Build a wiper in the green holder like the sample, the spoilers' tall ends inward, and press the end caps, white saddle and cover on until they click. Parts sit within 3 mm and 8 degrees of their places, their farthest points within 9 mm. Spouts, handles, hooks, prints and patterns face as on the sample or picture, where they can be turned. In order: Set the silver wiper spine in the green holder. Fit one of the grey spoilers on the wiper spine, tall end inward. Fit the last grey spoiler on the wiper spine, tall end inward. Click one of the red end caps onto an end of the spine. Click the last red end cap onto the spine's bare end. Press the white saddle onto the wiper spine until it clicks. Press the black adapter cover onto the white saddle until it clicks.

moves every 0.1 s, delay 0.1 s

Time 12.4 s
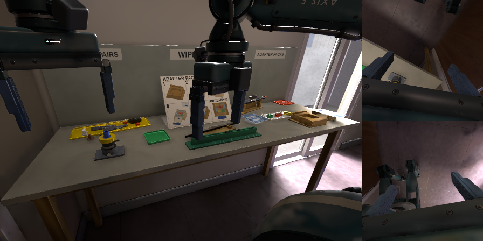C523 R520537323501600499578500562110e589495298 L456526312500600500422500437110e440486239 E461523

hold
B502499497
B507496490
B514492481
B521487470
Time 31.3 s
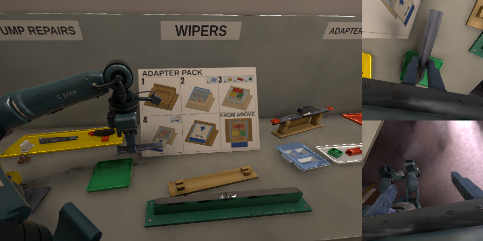C530 R599535239500600499584500445110e597492165 L468576341500600500526500403019e399539315 E533529

L568501490500503499500
L568500491500503499500
L569500491500503500500e563481526
L569500492500503500500e565483520
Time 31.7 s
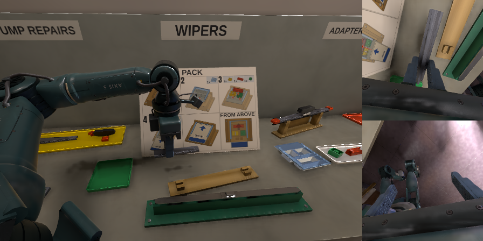C530 R599534239500600499584500445110e597492165 L495576337500600500522500402019e421531330 E533529

L569501493500503499500e566487514
L568501493500503499500e566492509
L568500493500503499500e567493503
L569500494500503499500
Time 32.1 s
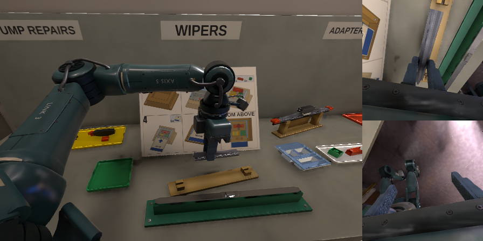C530 R599534239500600499584500446110e597492165 L523576333499600500517500402019e448525337 E533529

L567501494500503499500
L565503494501503499500
L562505494501503499500
L556507495500503499500
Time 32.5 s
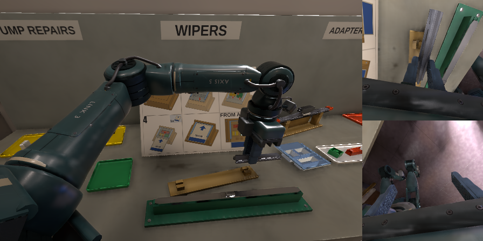C530 R599534239500600499584500445110e597492165 L551576330499600500513500401019e475524334 E533529

L542510497
L526512499
L513509500501501500500
hold
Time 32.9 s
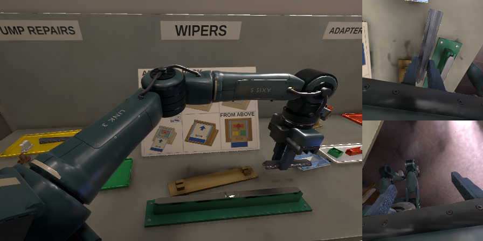C530 R599534239500600499584500445110e597492165 L568580328500600500510500401019e493528328 E533529

hold
hold
hold
hold
L507500497
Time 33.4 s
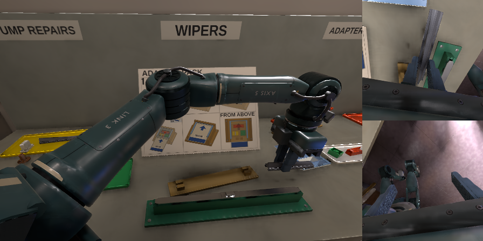C530 R599534239500600499584500445110e597492165 L569581328500600500509501400019e494528327 E533529

L514500494
L523500490
L527500488
L529500486499500499500
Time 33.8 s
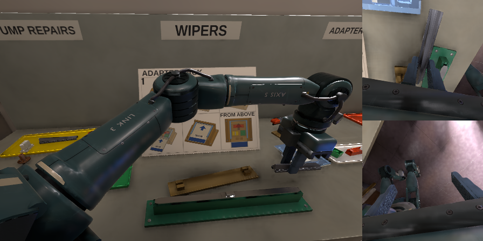C530 R599534239500600499584500445110e597492165 L575581326499600500509500400019e500529324 E533529

L526501485
L519503485
L510505485
L503507485
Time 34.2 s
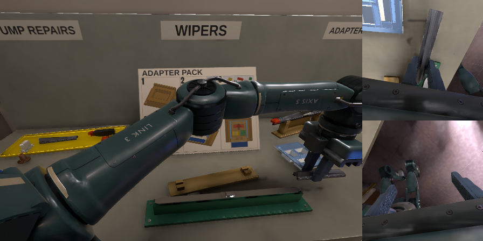C530 R599534239500600499584500445110e597492165 L585581320500600499509499400019e510530315 E533529

L500508486
L499505491
hold
hold
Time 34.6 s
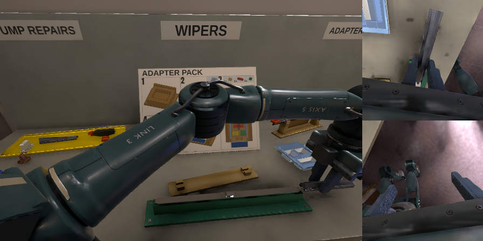C530 R599534239500600499584500445110e597492165 L586584315500600500509499400019e510531315 E533529

hold
L499501500500500503500
L498504499500500508500
L497506498499500512500
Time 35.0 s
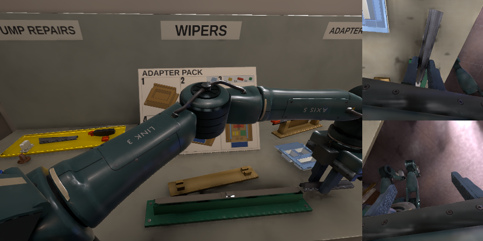C530 R599534239500600499584500445110e597492165 L585584315497600499509499400019e511531315 E533529

L497505498499500509500
L497504500
L496503500
L495501500
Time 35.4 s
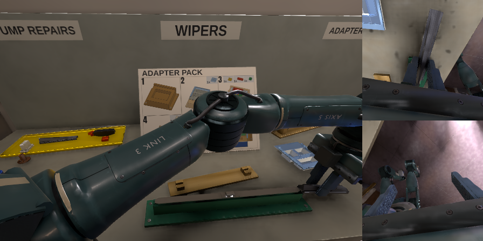C530 R599534239500600499584500445110e597492165 L584586314487599498510500400019e516533309 E533529

L495500500501500498500
L496498500501500495500
L496498500500500494500
L496497500500500494500
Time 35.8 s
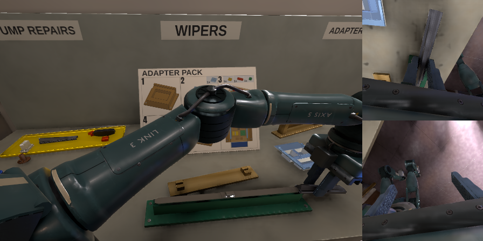C530 R599534239499600499584500445110e597492165 L582586314492600499509500400019e512532313 E533529

hold
L499499499500500498500
hold
L499499500
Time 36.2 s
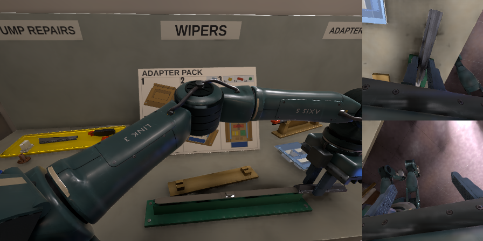C530 R599534239499600499584500445110e597492165 L582585314497600499510500400019e508531317 E533529

hold
L492500499
L484500498
L475500497
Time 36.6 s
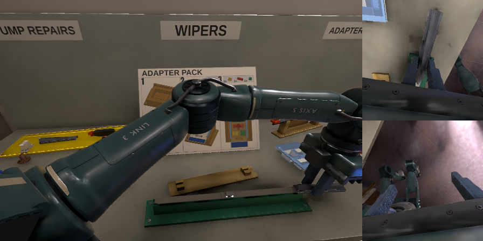C530 R599534239499600499584500445110e596492165 L580585314497600500509500400019e507531318 E533529

L469500497500500500500
L465500496
L464501496e469492517
L464501496499500501500
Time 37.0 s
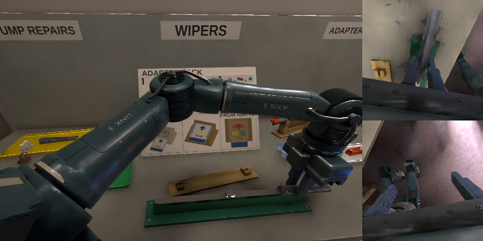C530 R599534239499600499584500445110e597492165 L568585313499600500509500400019e496529326 E533529

L464501495499500500500
L464500495
L464500495
L468501496500500501500
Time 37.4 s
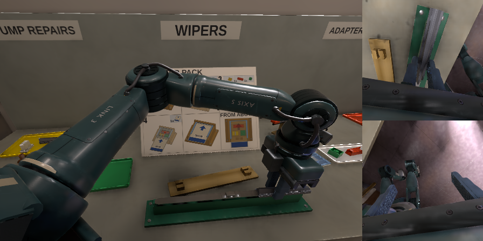C530 R599534239499600499584500445110e597492165 L555585311500600500510500400019e483526332 E533529

L474501496
L483501497
L492501498499500501500
hold
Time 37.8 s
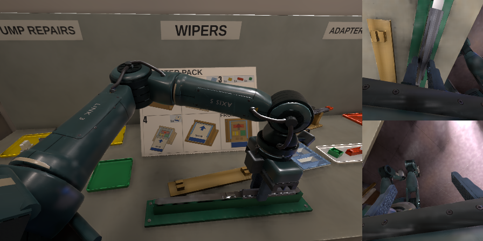C530 R599534239499600499584500445110e597492165 L546585310501600501510501400019e475526334 E533529

hold
L499500499500500500516
L500500500
hold
hold
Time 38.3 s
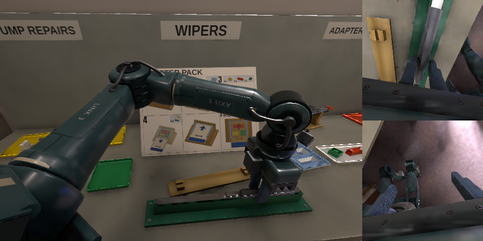C530 R599534239499600499584500445110e597492165 L546585310501600501509501400029e474526335 E533529

hold
hold
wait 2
L500492500500499500500
L498485501500498500500
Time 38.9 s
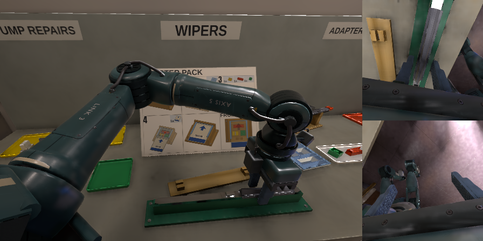C530 R599534239500600499584500445110e597492165 L546585311501600500510500400035e474526335 E533529

L487481505500492499500
L474484510500484500500
L459488516500475500500
L448493519499469500500
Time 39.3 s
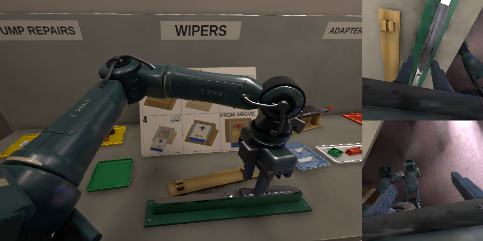C530 R599534239499600499584500445110e597492165 L541578313501600501521500402035e468523335 E533529

L441496522499465500500
L438498523500463501500e434502495
L438499524500462501500e434504489
L438499524499462500500e435509484
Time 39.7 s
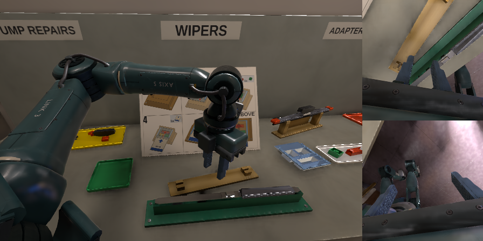C530 R599534239499600499584500445110e597492165 L518576321501600501564500423035e443523335 E533529

L438499526499462500500
L439499527500462501500
L439500528500462501500
L440499529500462501500
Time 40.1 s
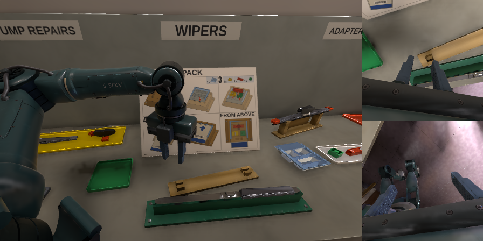C530 R599535239499600499584500445110e597492165 L492576332501600500595499468035e417529327 E533529

L440499530500462501500
L441498531500462501500
L441499532500462501500
L441499533500462501500
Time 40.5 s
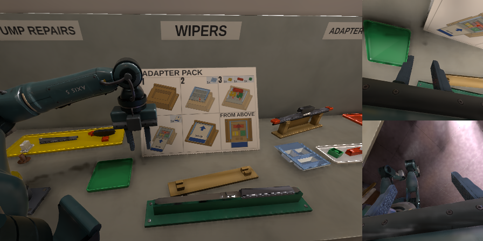C530 R599535239499600499584500445110e597492165 L468575344501600500598499522035e399538315 E533529

L441499534500461501500
L442498535500461500500
L442499535500462500500
L442499536500462501500
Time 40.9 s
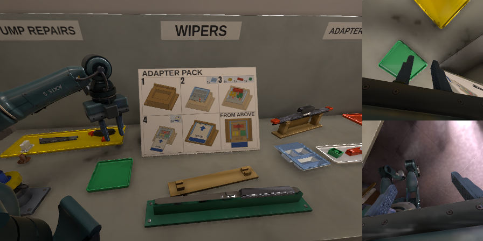C530 R599535239499600499584500445110e597492165 L444574357501600500571499570035e392544307 E533529

L443499537500462501500
L445498537500462501500
L451498534500466501500
L459499528500472501500
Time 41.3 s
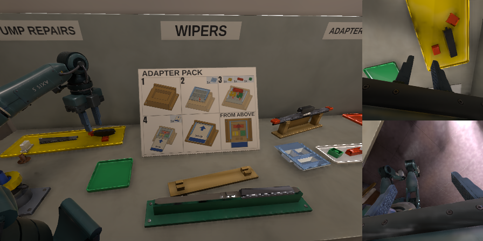C530 R599535239499600499584500445110e597492165 L420574372501600500524500597035e392544306 E533529

L471499521500480501500
L481499514501487501500
L491499508501494501500
hold
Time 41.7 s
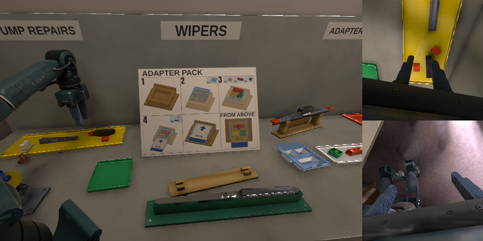C530 R599535239500600499584500445110e597492165 L407574380501600499493501600035e394542310 E533529

hold
hold
B499501501
B495505508
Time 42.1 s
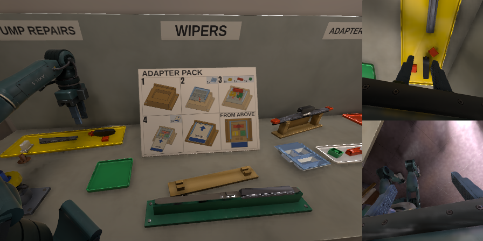C530 R599535239499600499584500445110e597492165 L407574381501600500492500600035e395542310 E533529

B488513521
B481521534
B477525541
B478524539
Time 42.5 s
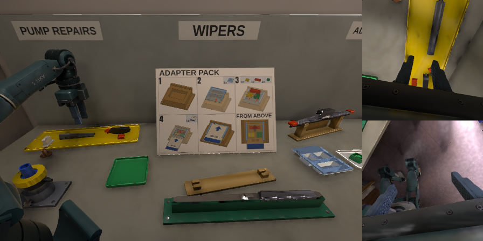C530 R599535239499600499584500446110e598492164 L406574381500600500492500600035e398542312 E533529

B483519530
B491511517
hold
hold
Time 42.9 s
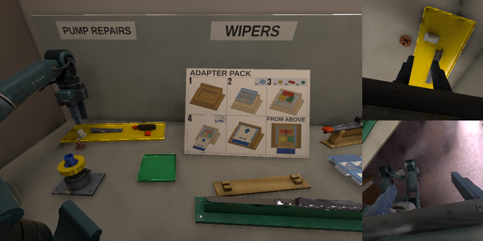C530 R599534239500600499584500445110e597492165 L407574381501600500492500600035e395542310 E533529

hold
hold
hold
hold
E497500
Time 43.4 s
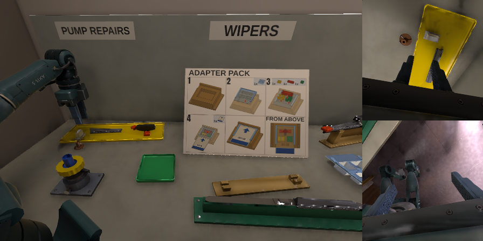C530 R599535239500600499584500445110e597492165 L407574381501600500492500600035e395542310 E533529

E483500
E466500
E460500
hold
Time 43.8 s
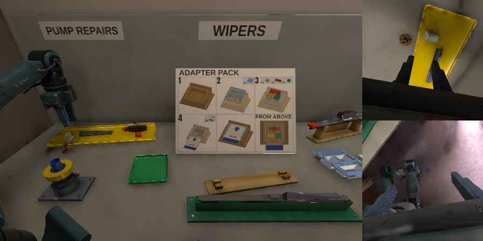C530 R597535247500600499588500452110e601492173 L395574373501600500484500599035e388542302 E529529

hold
hold
hold
hold
